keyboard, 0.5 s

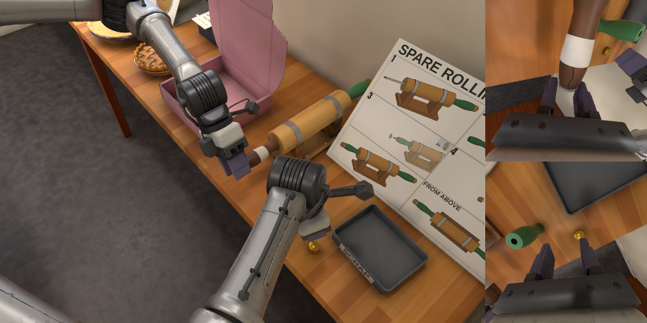R 118 603 307, 26 96 11, 27 4 -96, 44. L -23 598 430, 36 82 -45, 51 -57 -64, 30. Base. Camera 683, -2 80 60, 100 2 0

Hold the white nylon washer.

R> a21 r46 w32 i4 q11 l14 L> x7
